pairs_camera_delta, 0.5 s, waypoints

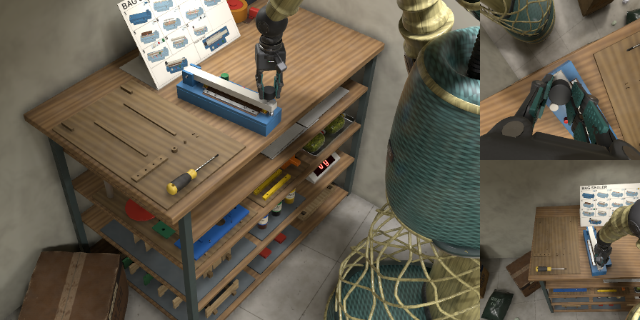R 85 -209 1826, 0 71 70, -99 7 -7, 35. Base. Camera 1276, 0 -71 -70

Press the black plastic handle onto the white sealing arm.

position x=-1 y=+4 z=+1 rotation rx=-0.1 ry=-0.3 rz=+0.0 grip=-10 | base forward=+0 left=+0 turn_left=+0.0
